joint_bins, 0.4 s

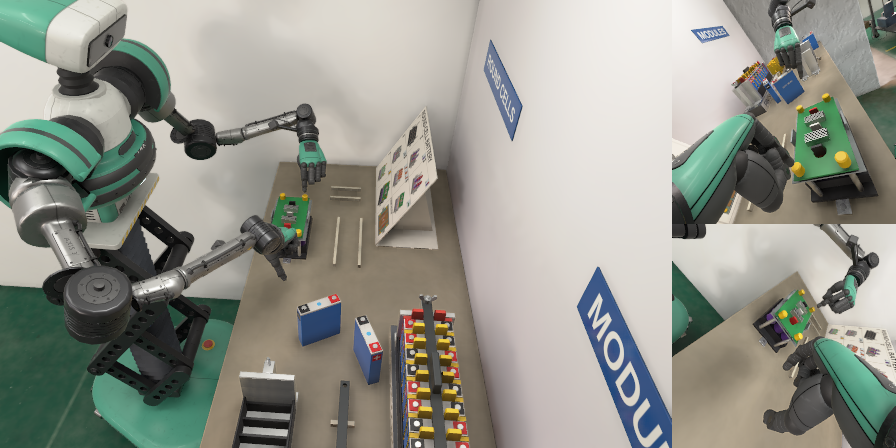R joints 70 54 -87 109 93 -45 -55, 429 -83 932, 25 3 -97, -12 99 0, 39, tips 15 9 124, 15 84 126, 6 44 74, -10 40 66, -22 39 60. L joints 17 24 9 87 78 -98 -69, 448 244 923, -2 -34 -94, -27 91 -32, 0, tips 21 -44 80, 18 -48 125, 6 -44 74, -10 -41 66, -22 -39 60. Torso joints 337. Base. Camera 594 -916 1785, -4 76 -65, 100 6 1

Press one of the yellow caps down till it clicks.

128 128 128 127 128 128 128 105 128 128 128 128 128 128 128 128 128 128 128 128 128 128 128 128 128 128 128 128 128 128 0 128 128 128 128 128 128 128 128 128 128 128 128 128 128 128 128 128 128 128
